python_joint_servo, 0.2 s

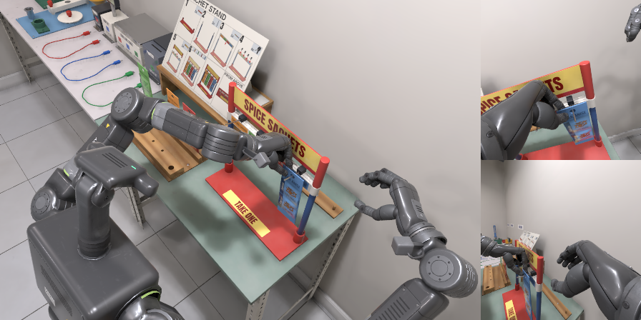R joints 125 62 -60 58 137 -81 -7, 539 -360 393, 8 78 -61, 75 36 56, 36, tips 15 21 124, 21 72 125, 4 72 125, -12 73 122, -27 75 109. L joints 138 1 -80 81 69 -80 92, 539 -167 302, 29 -36 -89, -95 -3 -30, 0, tips 15 -36 125, 16 -53 126, 6 -44 71, -10 -41 63, -21 -39 57. Torso joints 129. Base. Camera 13 -479 1003, 49 44 -75, 71 -70 5
right.servo_j([2.181, 1.075, -1.055, 1.019, 2.398, -1.410, -0.122])
right.gripper.move(0.036)
right.move_thumb(0.015, 0.021, 0.124)
right.move_index(0.021, 0.072, 0.125)
right.move_middle(0.004, 0.072, 0.125)
right.move_ring(-0.012, 0.073, 0.122)
right.move_little(-0.027, 0.075, 0.109)
left.servo_j([2.415, 0.012, -1.392, 1.413, 1.207, -1.398, 1.599])
left.gripper.move(0.000)
left.move_thumb(0.015, -0.036, 0.125)
left.move_index(0.016, -0.053, 0.126)
left.move_middle(0.006, -0.044, 0.071)
left.move_ring(-0.010, -0.041, 0.063)
left.move_little(-0.021, -0.039, 0.057)
torso.move(0.129)
base.move(0.000, 0.000, 0.000)

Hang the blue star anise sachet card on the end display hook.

right.move_ring(-0.012, 0.072, 0.122)
right.move_little(-0.027, 0.074, 0.109)
left.gripper.move(0.010)
left.move_thumb(0.015, -0.027, 0.125)
left.move_index(0.015, -0.065, 0.125)
left.move_middle(0.006, -0.043, 0.073)
left.move_ring(-0.010, -0.041, 0.065)
left.move_little(-0.021, -0.039, 0.058)
